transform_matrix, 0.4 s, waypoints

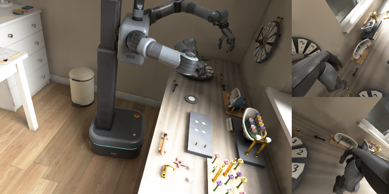R 500 -56 866, 1 3 -100, 83 -56 -1, 24, tips 17 19 108, 26 74 109, 6 44 75, -13 41 66. L 661 61 1032, 1 0 -100, -82 57 -1, 41, tips 17 -18 124, 26 -76 124, 6 -75 125, -13 -40 66. Base. Camera 118 -1282 1530, 5 80 -60, 99 5 15
right matrix: 0.557 0.830 0.007 0.500 0.830 -0.557 0.026 -0.056 0.025 -0.009 -1.000 0.866; gripper: 0.024; thumb: 0.017 0.019 0.108; index: 0.026 0.074 0.109; middle: 0.006 0.044 0.075; ring: -0.013 0.041 0.066
left matrix: -0.575 -0.818 0.005 0.661 -0.818 0.575 -0.005 0.061 0.001 -0.007 -1.000 1.032; gripper: 0.041; thumb: 0.017 -0.018 0.124; index: 0.026 -0.076 0.124; middle: 0.006 -0.075 0.125; ring: -0.013 -0.040 0.066
base: 0.000 0.000 0.000

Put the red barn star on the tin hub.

right matrix: 0.848 0.529 0.005 0.462 0.529 -0.848 0.013 -0.209 0.011 -0.008 -1.000 0.865; thumb: 0.017 0.018 0.108; index: 0.026 0.075 0.110
left matrix: -0.575 -0.818 0.005 0.661 -0.818 0.575 -0.004 0.061 0.000 -0.007 -1.000 1.032; thumb: 0.017 -0.017 0.124; index: 0.026 -0.075 0.124
